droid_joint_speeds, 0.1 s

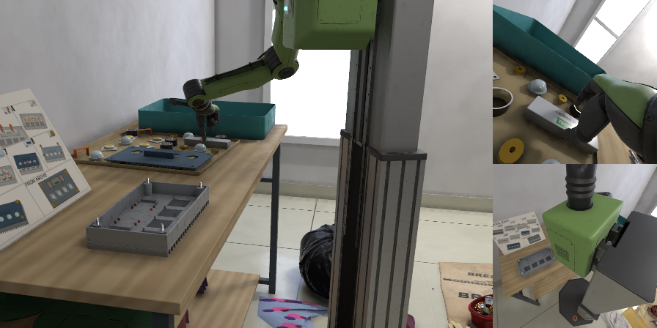R joints -15 47 88 -98 118, 252 -590 54, -11 -24 -96, -42 -87 26, 32, tips 15 14 124, 15 79 125, 6 44 74, -10 40 66. Torso joints 805. Base. Camera 432 1157 461, -17 -94 -28, -98 18 2

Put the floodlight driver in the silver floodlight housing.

[0.08, -0.09, -0.22, 0.21, -0.05, 0.66, 0.000, 0.000, 0.000, 0.000, 0.000, 0.000, 0.000, 0.000, 0.000, 0.000, 0.000, 0.000, 0.000, 0.000, 0.000, 0.00]
